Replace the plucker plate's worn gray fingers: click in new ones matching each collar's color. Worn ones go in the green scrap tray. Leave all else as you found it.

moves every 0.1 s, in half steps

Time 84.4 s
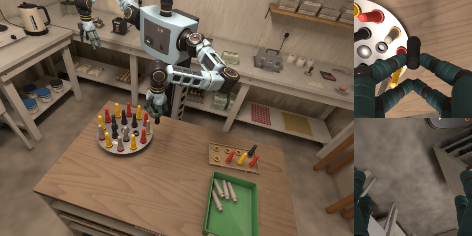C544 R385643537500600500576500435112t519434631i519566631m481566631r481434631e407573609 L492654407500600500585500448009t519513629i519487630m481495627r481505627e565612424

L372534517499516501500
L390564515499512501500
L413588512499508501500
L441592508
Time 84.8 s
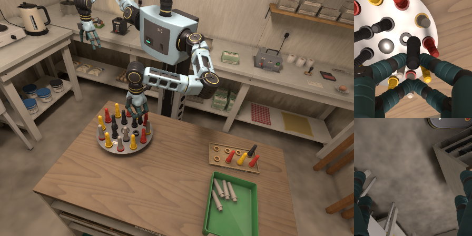C544 R385643537500600500576500435112t519434631i519566631m481566631r481434631e408573609 L473660409501600500581499442009t519513629i519487630m481495627r481505627e546618419

L469580504
L489558503
L500532500
hold
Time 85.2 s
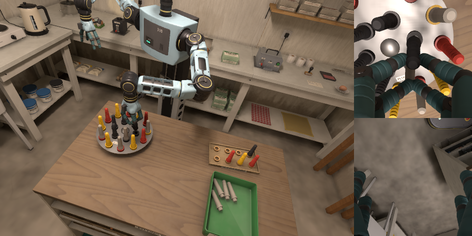C544 R385643537500600500576500435112t519434631i519566631m481566631r481434631e408573609 L467672410501600500581499441009t519513629i519487630m481495627r481505627e543622420

hold
hold
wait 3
L504500501
L506500500
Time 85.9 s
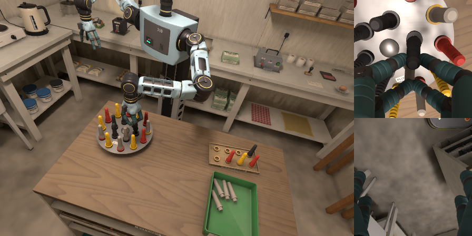C544 R385643537500600500576500435112t519434631i519566631m481566631r481434631e408573609 L467673410500600500581500441010t519513629i519487630m481495627r481505627e543622420

hold
L503500500
hold
Lt500476487i500537474
L501500501500502500500
L501504501
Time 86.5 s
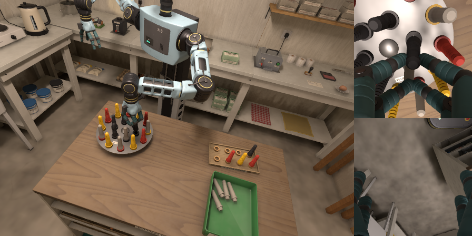C544 R385643537500600500576500435112t519434631i519566631m481566631r481434631e408573609 L468673410500600500581500441010t519513629i519487630m481495627r481505627e543622420

L501512501
L501518501
L503522500
L503522500
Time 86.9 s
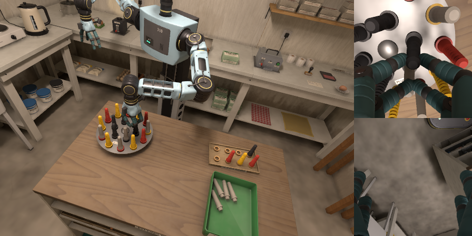C544 R385643537500600500576500435112t519434631i519566631m481566631r481434631e408573609 L468676410500600500580500440010t519513629i519487630m481495627r481505627e543623420

L501520501
L501516501
hold
hold
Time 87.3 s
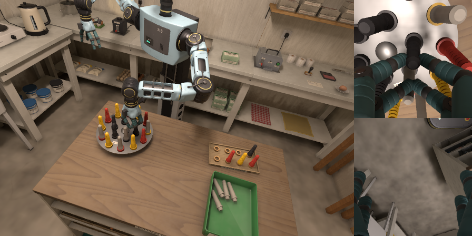C544 R385643537500600500576500435112t519434631i519566631m481566631r481434631e408573609 L468679409500600500580500440010t519513629i519487630m481495627r481505627e543624421

hold
hold
L503508500t500467479i500546458m500538464r500462464
L503518497t500465476i500548454m500540460r500460460
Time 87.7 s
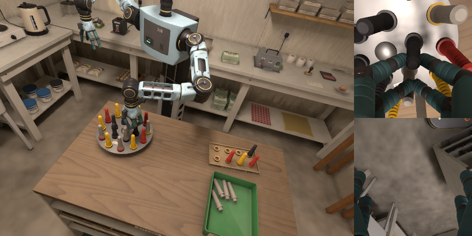C544 R385643537500600500576500435112t519434631i519566631m481566631r481434631e408573609 L468680409500600500580500440009t519513629i519487630m481495627r481504627e543624421

L504526496i500548453m500540459r500460459
L506532497
L506538497t500465475
L504540496
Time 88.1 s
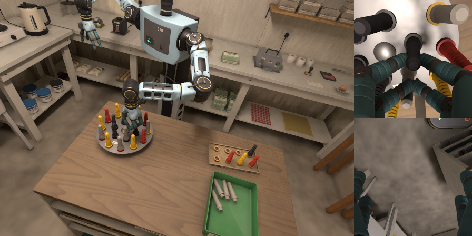C544 R385643538500600500576500435112t519434631i519566631m481566631r481434631e407573609 L468680409500600500580500440009t519513629i519488629m481495627r481504627e543625421

L504540496
hold
L503528497
L503516500i500547455m500540458
